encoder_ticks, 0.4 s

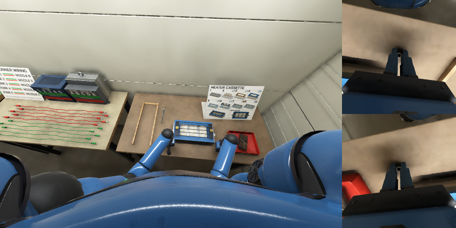R joints 36 -12 101 0 -88 -27, 302 -378 13, 0 0 -100, 16 99 0, 12. L joints -38 1 88 0 -88 28, 363 -3 14, 0 0 -100, 16 99 0, 12. Torso joints 841. Base. Camera 99 -5 893, 53 -4 -85, -7 -100 0
2460,1909,3191,2048,1043,1740,12,1620,2055,3047,2047,1042,2371,12,841,0,0,2048

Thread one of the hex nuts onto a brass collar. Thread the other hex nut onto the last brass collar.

2459,1904,3246,2048,994,1667,6,1620,2051,3102,2047,992,2439,6,841,0,0,2048
